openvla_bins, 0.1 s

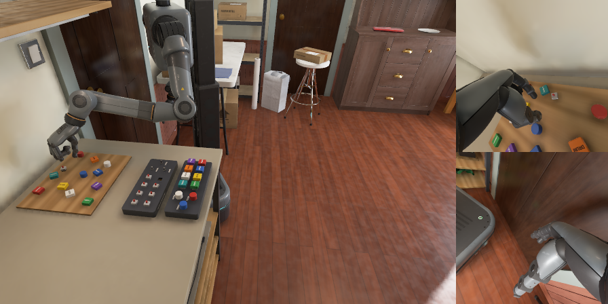R -402 -238 1886, 22 74 63, -90 40 -15, 96, tips 17 -13 122, 29 106 123, 6 107 125, -18 107 121. L -584 16 976, -1 82 57, 75 -37 54, 14, tips 17 -25 124, 25 -68 125, 6 -44 75, -13 -40 67. Base. Camera 1468, 1 -82 -58

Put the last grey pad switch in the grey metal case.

128 128 128 128 128 128 255 128 128 128 128 128 128 128 128 128 128 128 128 119 131 133 128 134 132 39 128 128 128 128 128 128 128 128 128 128 128 128 128 128 128
